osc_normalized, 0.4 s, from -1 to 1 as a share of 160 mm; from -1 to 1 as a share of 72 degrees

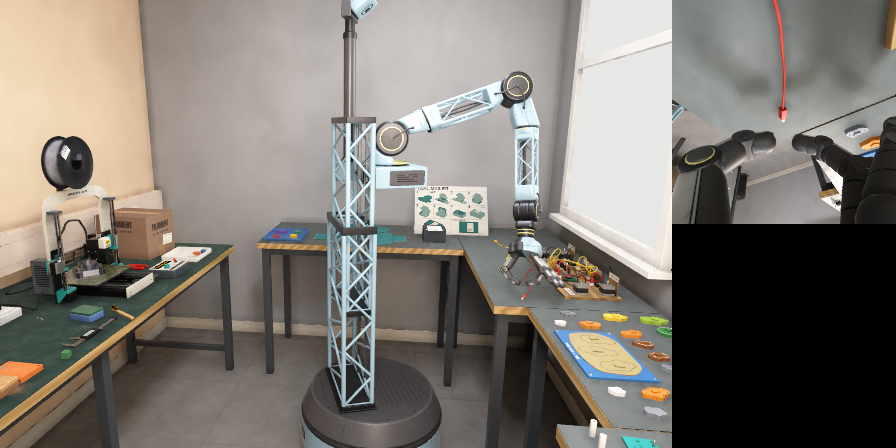R 476 -335 56, -18 -34 -92, 67 -73 14, 18, tips 0 -22 158, 30 124 157, 0 20 160, -30 120 161. Base. Camera -506 -1774 635, 19 96 -21, 98 -19 0

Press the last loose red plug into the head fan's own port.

[0.011, -0.020, -0.020, 0.128, -0.067, 0.005, 0.78, 0.000, 0.000, 0.000, 0.000, 0.000, 0.000, 0.000, 0.000, 0.000, 0.000, 0.003, 0.000, 0.000, 0.000, 0.000]
